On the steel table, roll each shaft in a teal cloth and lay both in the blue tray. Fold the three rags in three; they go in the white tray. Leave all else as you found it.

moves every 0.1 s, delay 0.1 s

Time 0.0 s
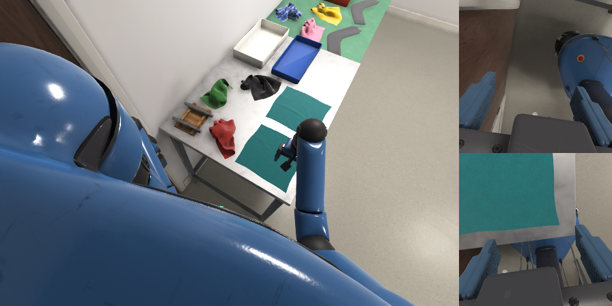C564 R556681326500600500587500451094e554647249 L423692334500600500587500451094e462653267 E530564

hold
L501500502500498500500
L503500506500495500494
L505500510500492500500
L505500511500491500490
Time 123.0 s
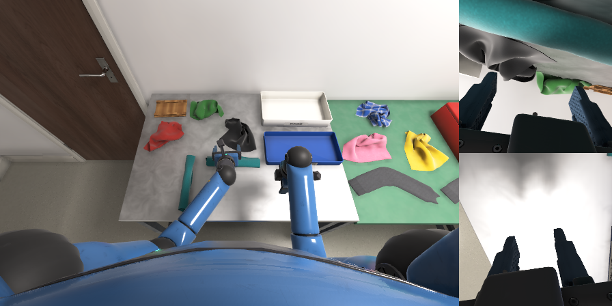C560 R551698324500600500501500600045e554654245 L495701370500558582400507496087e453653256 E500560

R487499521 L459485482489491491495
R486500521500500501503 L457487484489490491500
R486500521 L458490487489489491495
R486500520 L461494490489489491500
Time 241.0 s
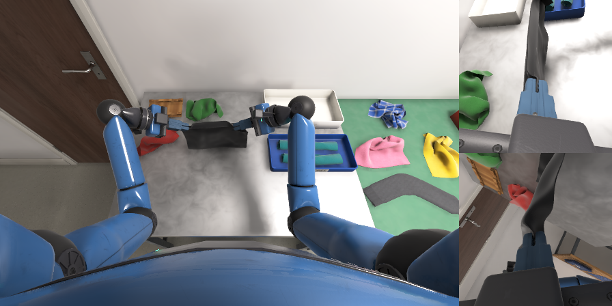C560 R505649359423561519526557422002e553648276 L462649358576560524500537407002e437648275 E500560

R502519480501501497500 L499518480502500504500
R502519480501501497500 L499519480502500504500
R502518480501502497500 L498519480502500504500
R503518481500502496500 L498518480502500504500
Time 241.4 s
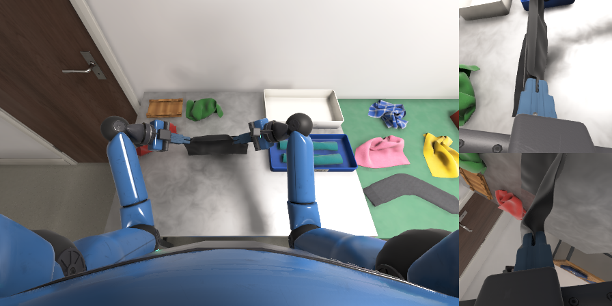C560 R505657350425563521527557423002e553652265 L462657349573563525497540408002e440651264 E500560

R503517480 L499517480502500503500
R502517480500501497500 L499517479501500503500
R502517480501501497500 L499517479501501504500
R502517478500500497500 L499517478501501504500
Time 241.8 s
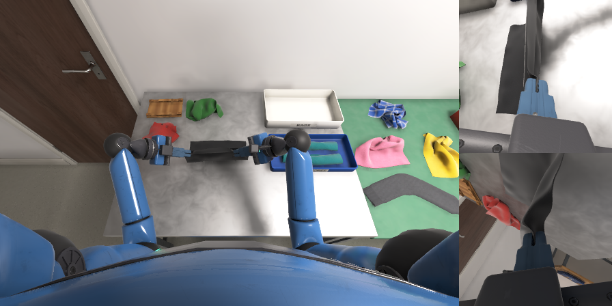C560 R505665342428566522528557422002e553653254 L462665340571565526495542410002e443653253 E500560

R503517477500501497500 L499517477501501503500
R503517477500501497500 L498517477502501503500
R502516477 L498517477502501503500
R502516477500501498500 L499516477501500503500
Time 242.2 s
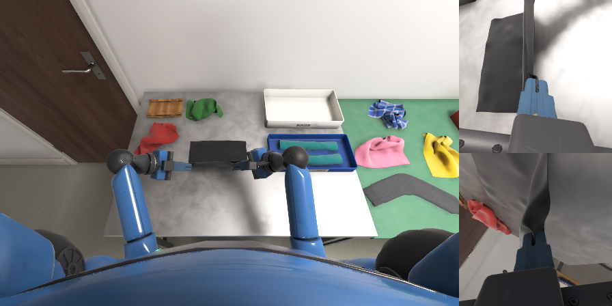C560 R505672333430568522529556423002e554654242 L462672332569567526491544411002e447654242 E500560

R503516478500501497500 L499515478501500504500
R503514480 L499514480501501503500
R502512482500500498500 L498512482501501503500
R502511485500501498500 L498511484
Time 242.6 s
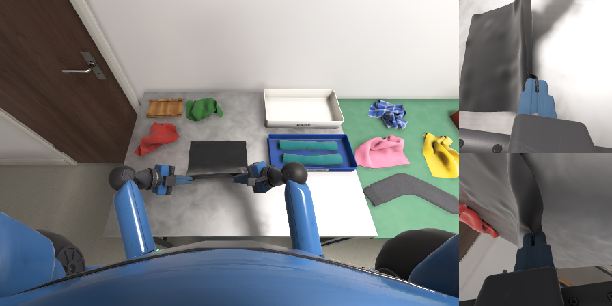C560 R506679322431569523531556423002e556652231 L463679321567569527488546412002e451653232 E500560

R502509488500501498500 L499508488500500502500
R502504493 L499505494
R502501498 L498502498
hold
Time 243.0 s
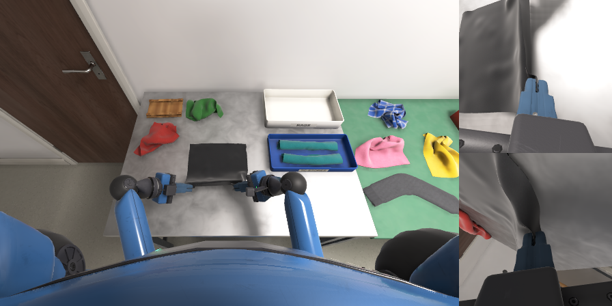C560 R506683317432570523531555423002e557651225 L463683316566570526486546412002e453652226 E500560

hold
R503498505496503499500 L498498505497498501500
R504496508493505498500 L498495509494496500500
R504495511491506498500 L498495513492495500500
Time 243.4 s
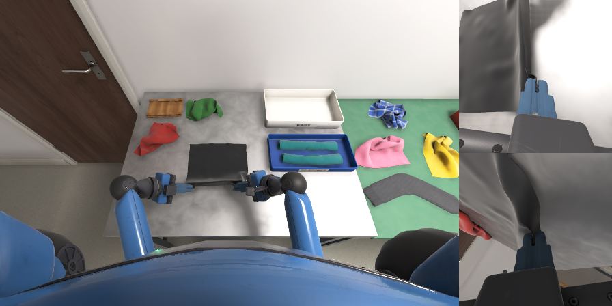C560 R506683317433570522531554422002e556652226 L463683316566570526486545412002e453652227 E500560

R503495513489507498500 L497495515491495500500
R503496514489507499500 L497496515491495500500
R503498514491506499500 L498498515492495499500
R503500515492505499500 L498499515493495499500
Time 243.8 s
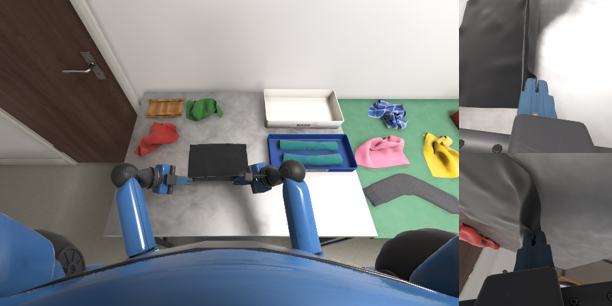C560 R507681322435574517523540411002e555653235 L463681322566572521494533406002e449653235 E500560

R502500515493505500500 L498500515493495500500
R502500515493505500500 L497500515492495500500
R502501516493505500500 L497500515492496500500
R502501516493504499500 L498501515493496500500
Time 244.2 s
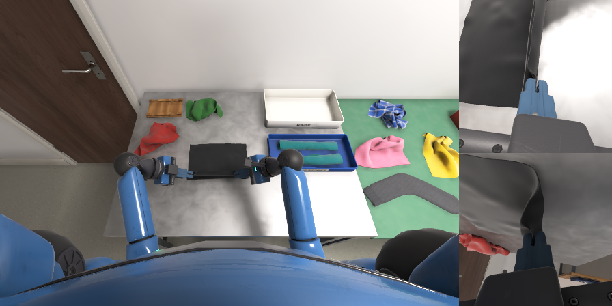C560 R507681328435575513517531407002e554654244 L463681328566573518500524403002e446654243 E500560

R502502515494504499500 L498502515493495500500
R502504514494505499500 L497504514493495500500
R502506513493505500500 L497506513494496500500
R502507513493504500500 L498507513494496501500
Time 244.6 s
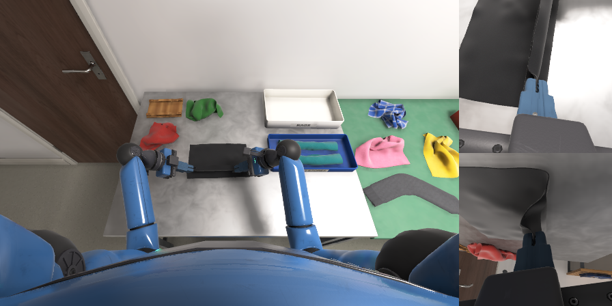C561 R506682335436576509511521403002e553653252 L462682335566573513507512401002e444653251 E500560

R502509513494504499500 L498509513493496501500
R503510512493505499500 L497510512492496500500
R502510512492505499500 L497510512492495500500
R502511511491506499500 L498511511491494501500
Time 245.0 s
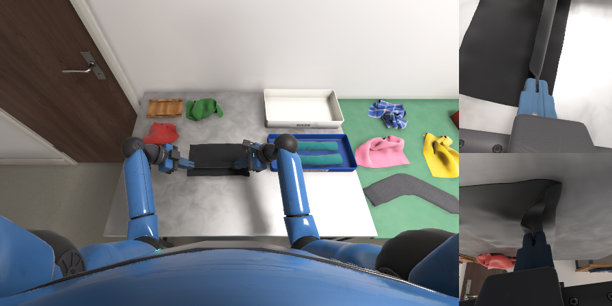C560 R506686340435576505504511401002e552653259 L462686340567574509512502401002e443653258 E500560

R502512510490506499500 L498512511489493501500
R502512509490506499500 L497511510490494501500
R502510508492505499500 L497509507491495501500
R503505505495503498500 L498505504
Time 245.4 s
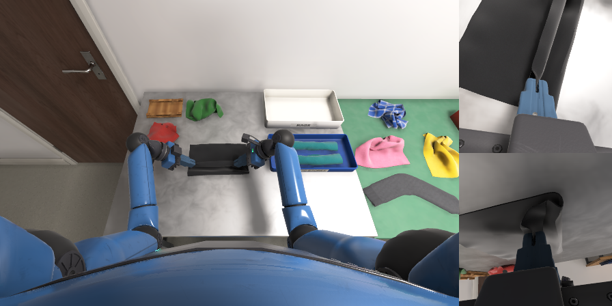C560 R506691344435576500497498400002e552651266 L462691344567574505519489402002e441651265 E500560

hold
R502500500500501499500
hold
hold
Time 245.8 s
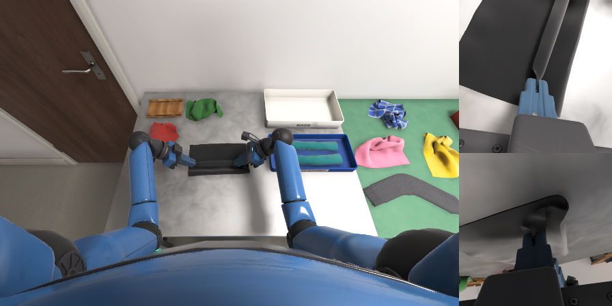C560 R506693346436577498493492401002e552651268 L462692346567574503522483404002e441651266 E500560

hold
R502494498502499499500 L498494498502500501500
R502487494504498499500 L499488494504501501500
R502484491505498499500 L499485490505502501500
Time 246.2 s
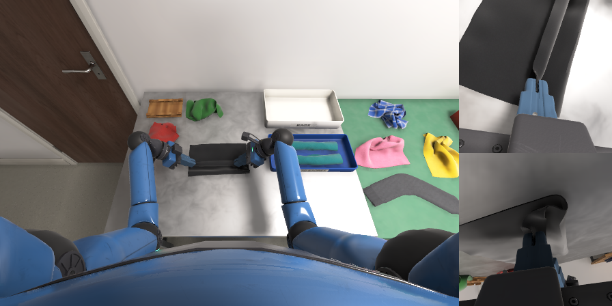C561 R506692346436576499494493400002e552651267 L462691345567575503522485404002e441651265 E500560

R502485489506498499500 L499485487506503501500
R502488488506496499500 L499488486506504501500
R502493487504495499500 L499492486505505501500
R502495485504495499500 L499495485505506501500
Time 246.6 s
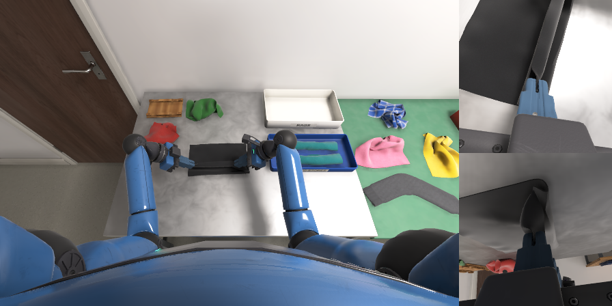C560 R506686342436577503497501400002e552652261 L462686341566574507518493402002e442652259 E500560

R502496483504495499500 L499496483505506501500
R502497482504495499500 L499497482505506501500
R502499481505494499500 L499498481506507501500
R502502480505494499500 L499501480506507502500
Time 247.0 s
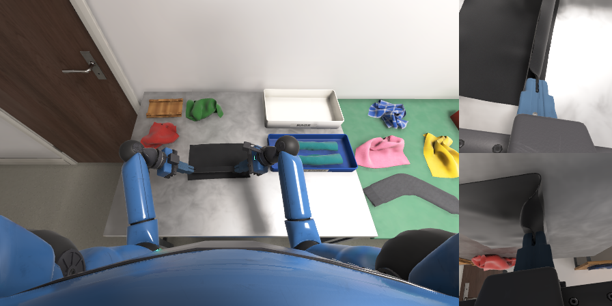C561 R507684334436577503506508401002e553653254 L462684333567574507508502400002e444653252 E500560

R502504480505494499500 L499505479506506502500
R502506481504495499500 L499507481505506501500
R502507483504496499500 L499507484504505501500
R502505490 L499505490
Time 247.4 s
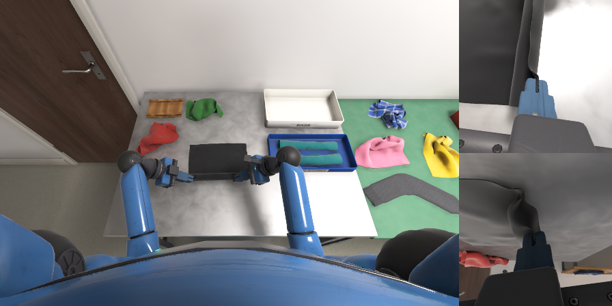C560 R507686325436577503514515402002e554654246 L463686324567574507498511401002e446654244 E500560

R502502498 L499502498
R501500508498502499500 L498499509498498501500
R501499517496504499500 L498498517496495500500
R501498521495505499500 L498498521494494500500
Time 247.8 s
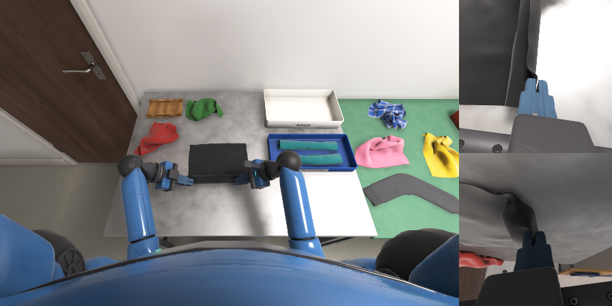C560 R507687324436577503515516402002e554654244 L463687323566574507497511401002e446654244 E500560

R501498522495506499500 L498498522494493500500
R501500521496506499500 L498500520494493500500
R502502519496506500500 L498502518495493500500
R502503517495506500500 L498503517495493501500
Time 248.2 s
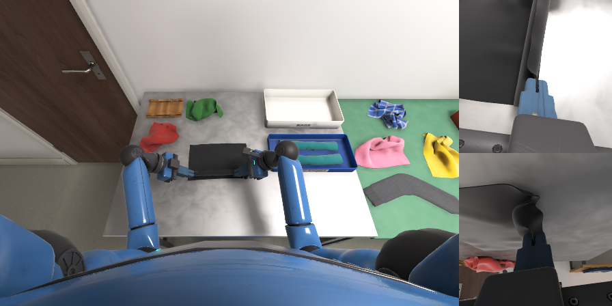C561 R506686332436577502508510401002e553653253 L462686330567574506506504400002e444653251 E500560

R501505517495506499500 L498505517494493501500
R501507518496506499500 L498507517494493500500
R502509517496506499500 L498509517494493500500
R502510515496506499500 L498510515494493500500
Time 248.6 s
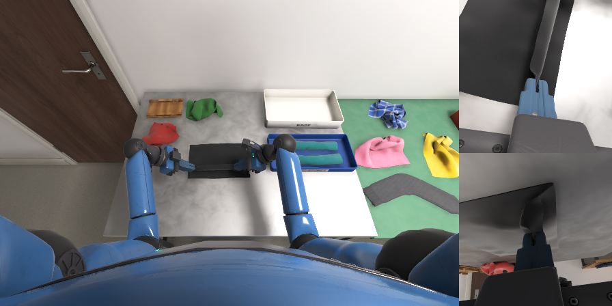C560 R506689340436577502499502400002e552652260 L462689339567574507516494402002e443653258 E500560

R501510512497505499500 L498509512495494501500
R502506507498503499500 L498505507497496501500
hold
hold
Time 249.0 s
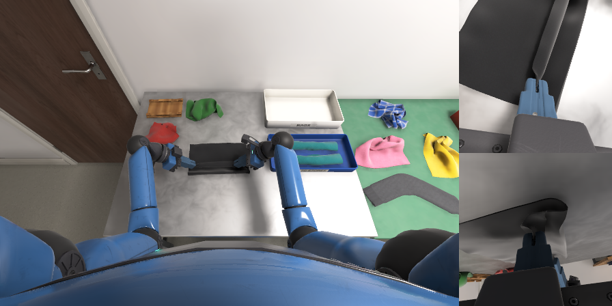C561 R506693345436577503492497400002e552652264 L462693344567574507524487404002e442652262 E500560

hold
hold
R501494498502499499500 L499495498501500501500
R501489494504499499500 L499490494504501501500
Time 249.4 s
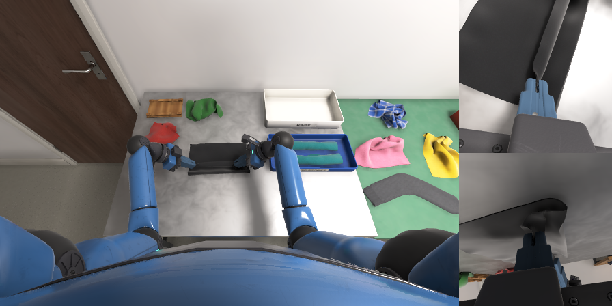C560 R506693345436577503492497400002e552652264 L462693344567574507524487404002e442652263 E500560

R501486491505498500500 L499487490505503501500
R501486488505497500500 L500486488505503501500
R501489487504497499500 L500489488505504501500
R501494487503497499500 L499492487505505501500
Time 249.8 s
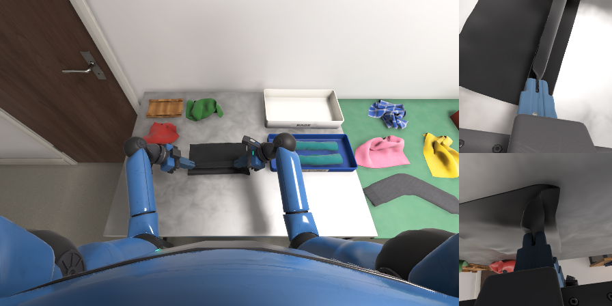C560 R506687342436576506495504400002e552653259 L462688340566574510521494402002e443653258 E500560

R501496486503496499500 L499495486505505501500
R502496484504495499500 L500496485505505501500
R502496484504495499500 L500497483504505501500
R502498483504496499500 L500497483504505501500
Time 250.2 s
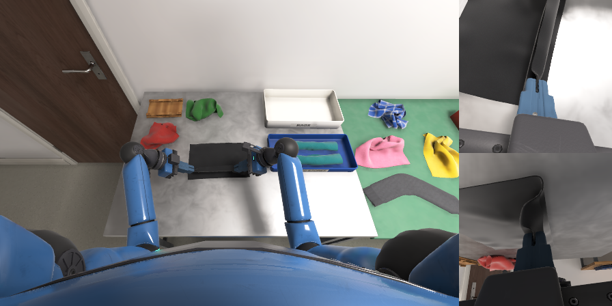C561 R506685335436576506501509400002e553653253 L462685334566574510513502401002e444653251 E500560

R501499483503496499500 L500499483505505501500
R501500483503496499500 L499500483505505502500
R502502482503496499500 L499502483505506502500
R502504482504496499500 L500504482505506501500
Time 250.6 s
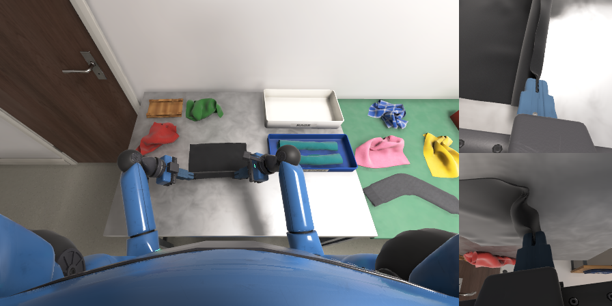C560 R506684329436576506507514401002e554654246 L463685328566574511506508401002e446654245 E500560

R501505482504496499500 L500504482504505501500
R501505483503496499500 L500505483504505501500
R501505486502497499500 L499505485504504501500
R501504489502497500500 L499503489503503501500
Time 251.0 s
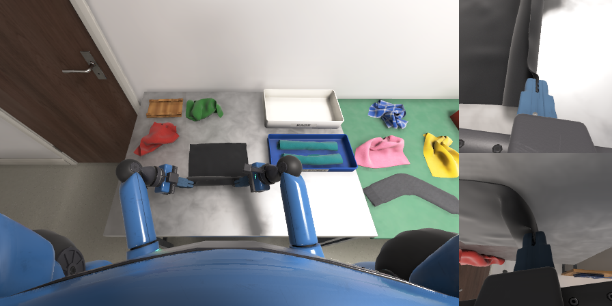C560 R507686321436577507513519403002e555653238 L463686320566574510498515401002e448653237 E500560

R501502494 L500501494
hold
R501500500500500499500
L499500501
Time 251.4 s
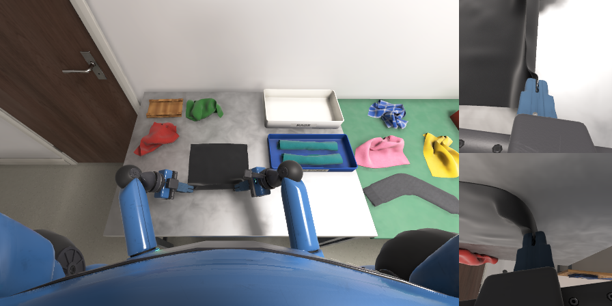C560 R507687317435576506516521404002e555653235 L463687316566574510494519402002e449653234 E500560

hold
R501501501499501499500 L499500502499499500500
R501501505498502500500 L499501506497498500500
R501502509496502500500 L499502509495497500500
